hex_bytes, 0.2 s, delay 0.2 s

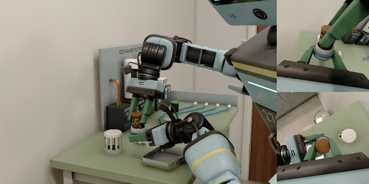R -6 279 975, -26 92 -30, -76 0 65, 39. L -2 334 974, -77 28 58, 60 -1 80, 57. Base. Camera 412, 0 20 98, 100 1 0

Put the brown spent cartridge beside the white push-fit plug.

82A806789800800800FFF80080080080080080093A800800800
